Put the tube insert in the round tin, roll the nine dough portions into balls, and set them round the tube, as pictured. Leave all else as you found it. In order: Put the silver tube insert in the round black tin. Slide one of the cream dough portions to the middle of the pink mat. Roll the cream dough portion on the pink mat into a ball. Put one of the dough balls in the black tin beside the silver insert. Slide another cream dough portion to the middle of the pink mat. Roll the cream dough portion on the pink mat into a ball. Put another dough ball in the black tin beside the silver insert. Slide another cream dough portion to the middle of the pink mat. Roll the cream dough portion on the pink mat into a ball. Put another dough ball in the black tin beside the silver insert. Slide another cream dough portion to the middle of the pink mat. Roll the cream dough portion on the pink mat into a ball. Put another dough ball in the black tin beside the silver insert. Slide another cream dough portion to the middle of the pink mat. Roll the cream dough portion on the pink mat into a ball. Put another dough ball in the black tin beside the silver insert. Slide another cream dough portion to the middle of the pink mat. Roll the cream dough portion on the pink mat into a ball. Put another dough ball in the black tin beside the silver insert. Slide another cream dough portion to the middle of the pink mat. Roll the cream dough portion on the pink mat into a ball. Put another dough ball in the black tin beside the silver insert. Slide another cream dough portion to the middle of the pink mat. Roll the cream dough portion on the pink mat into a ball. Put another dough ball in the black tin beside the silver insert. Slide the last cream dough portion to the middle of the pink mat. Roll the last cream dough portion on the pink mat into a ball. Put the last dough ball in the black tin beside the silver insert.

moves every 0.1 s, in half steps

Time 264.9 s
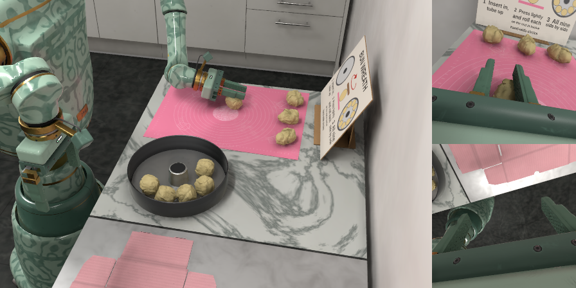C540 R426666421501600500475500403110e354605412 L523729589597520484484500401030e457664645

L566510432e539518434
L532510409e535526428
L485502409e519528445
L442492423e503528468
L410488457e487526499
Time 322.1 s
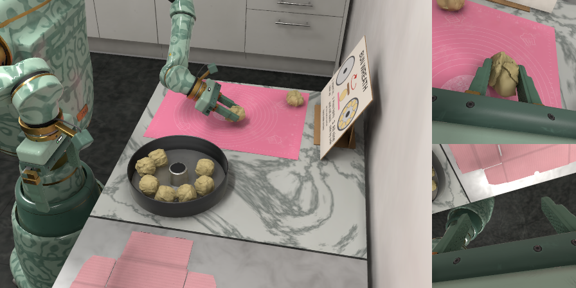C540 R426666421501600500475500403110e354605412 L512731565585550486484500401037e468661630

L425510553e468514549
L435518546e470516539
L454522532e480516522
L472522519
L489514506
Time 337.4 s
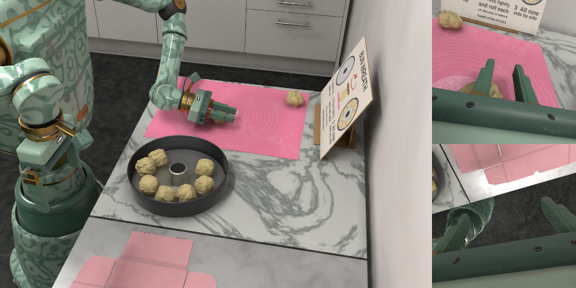C540 R426667421501600500475500403110e354605412 L509730560596521484484500401030e462675628

L398490509
L415494546
L445500579e470488561
L485502591e480464563
L532500588e492448555
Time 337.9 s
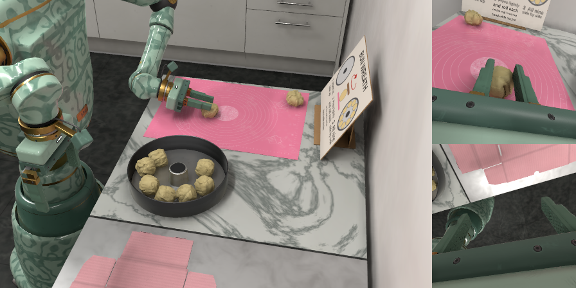C540 R426666421501600500475500403110e354605412 L495729577596521484484500401030e454675641

L568502564
L592508533
L595512491
L586510452e540502443
L554506425e538514431
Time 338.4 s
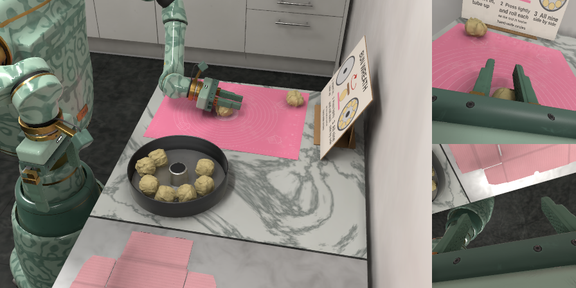C540 R426666421501600500475500403110e354605412 L517731578597521484484500401030e460669638

L511502407e527528431
L468496412e510536446
L428492434e492538468
L404492470e477536497
L398490509e468530523
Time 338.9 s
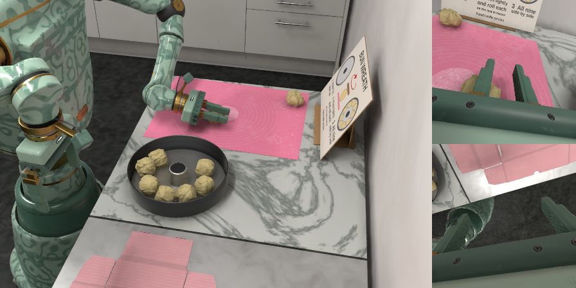C540 R426667421501600500475500403110e354605412 L504729560596521484484500401030e461677628

L412494547e464514548
L438500578e466492564
L481502590
L528500588
L567500568
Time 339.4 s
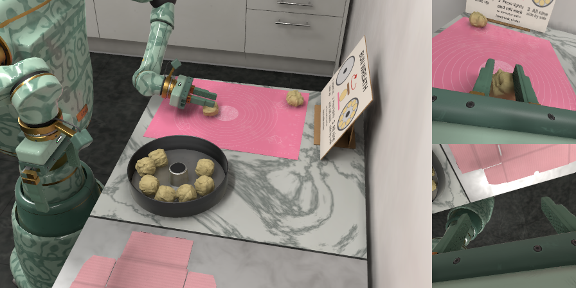C540 R426666421501600500475500403110e354605412 L497729579596521484484500401030e454673643

L592506535
L596510495e534482471
L586510456e541498444
L558506425e537514433
L518502408e525528430
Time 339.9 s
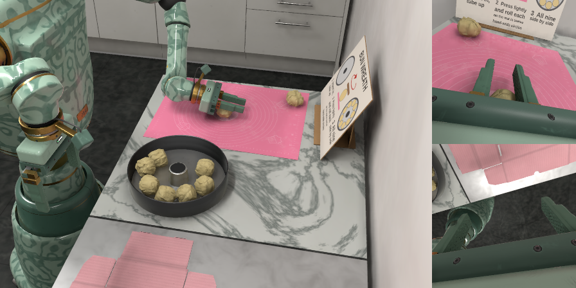C540 R426667421501600500475500403110e354605412 L520731572597521484484500401030e462669635

L471498411e511536444
L431492432e494538467
L408490467e480536496
L398490504e469530522
L411494545e465516546
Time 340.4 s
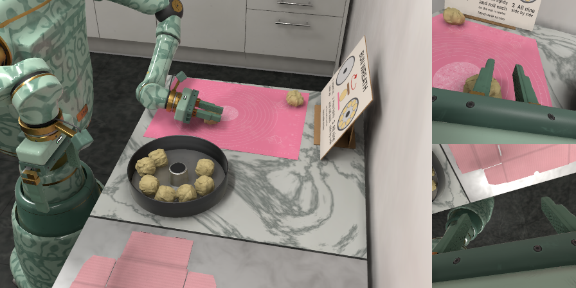C540 R426666421501600500475500403110e354605412 L502729561596522485484500401030e460678629

L437498575e464494563
L477500590e474472567
L525500589e488452558
L563500566e502452536
L584504534e515464504
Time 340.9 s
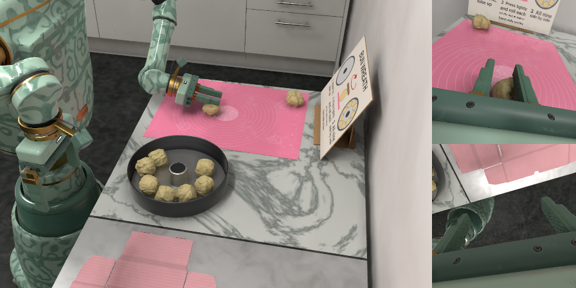C540 R426666421501600500475500403110e354605412 L503729582597521484484500401030e455670644

L576508506e522482485
L554506490e519494480
L529492488
L509470493
L484464487
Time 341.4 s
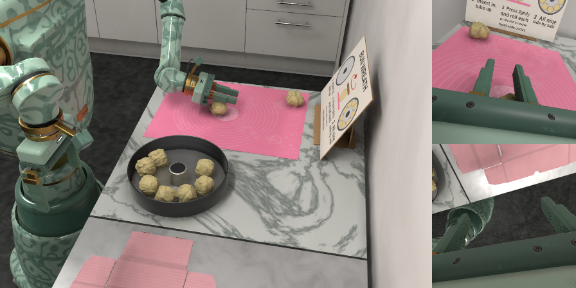C540 R426666421501600500475500403110e354605412 L513726580597521484484500401030e459666642

L451478468
L430490455
L424494450e495542476
L440496461e497534477
L471498481
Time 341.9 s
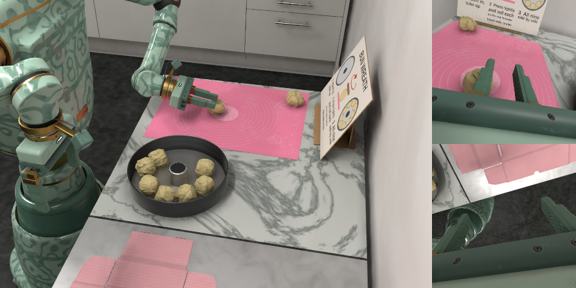C540 R426667421501600500475500403110e354605412 L497724570596521485484500401030e457673638

hold
hold
hold
L506504531
L512510558
L510522543
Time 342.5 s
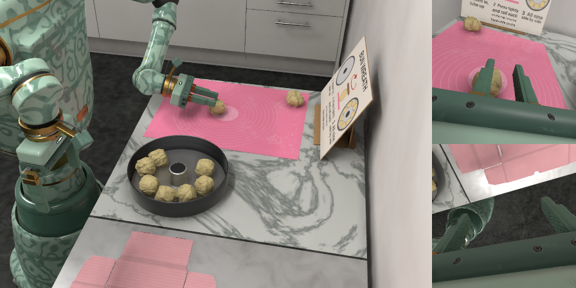C540 R426667421501600500475500403110e354605412 L498725574597521485484500401030e456671642

L505530519
L508518521
L520500539
L551500548e506462518
L580506543e516464503
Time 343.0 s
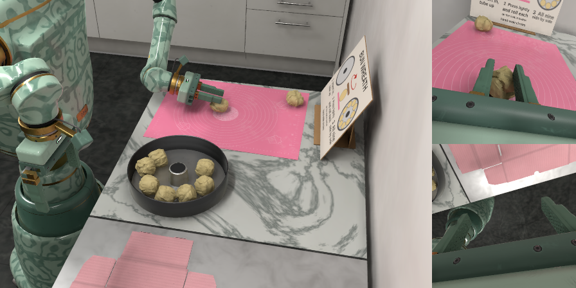C540 R426666421501600500475500403110e354605412 L505728585597521484484500401030e455667646

L594510510e526480481
L590512473e536498457
L569512436e538514436
L537512414e533526427
L489502408e519530441
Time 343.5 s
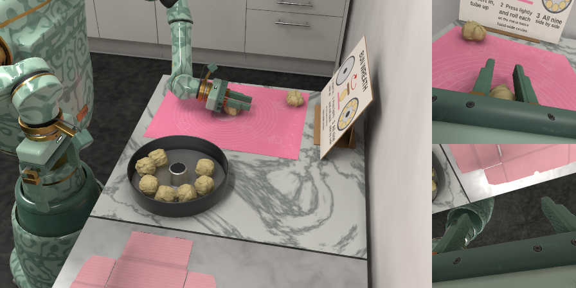C540 R426666421501600500475500403110e354605412 L525731575597521484484500401030e464668633

L445492420e503532462
L414488452e487532490
L399488487e476530516
L405488529e467518540
L421492562e464500559
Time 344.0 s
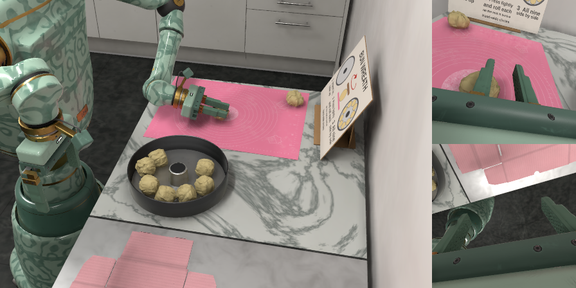C540 R426667421501600500475500403110e354605412 L504729567596522485484500401030e460674633

L462496584
L504498593
L548502577
L580508552
L595510512e529478478
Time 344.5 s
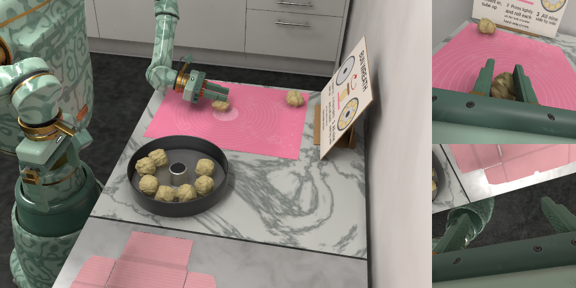C540 R426666421501600500475500403110e354605412 L509729587597521484484500401030e455666646

L593510477
L570512438
L536512415
L491502414
L455492427e508526462
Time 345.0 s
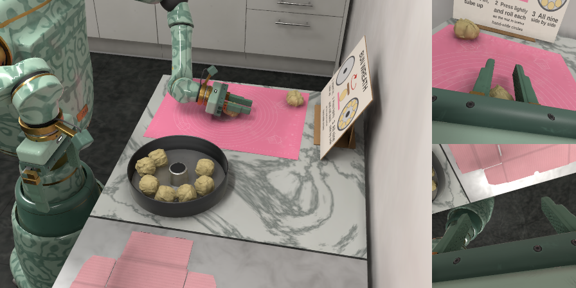C540 R426667421501600500475500403110e354605412 L523731571597521484484500401030e464669632

L448490454e500518480
L457490477e495512496
L475478492
L486466498
L470470498
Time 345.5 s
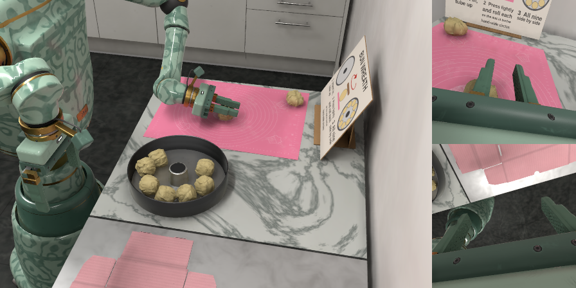C540 R426667421501600500475500403110e354605412 L514727565596521485484500401030e463671631

L445484496
L434494498
L436496497e485524504
L460496496e492514499
hold
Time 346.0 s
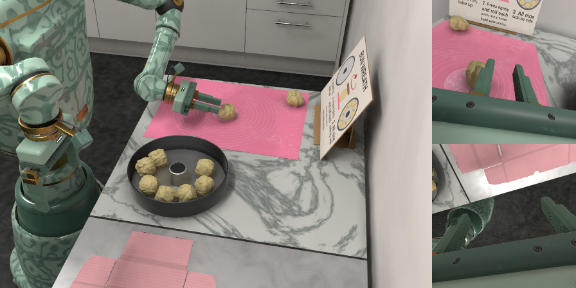C540 R426666421501600500475500403110e354605412 L500724564596521484484500401030e460675633

hold
hold
L527506529
L551512554
L538520543
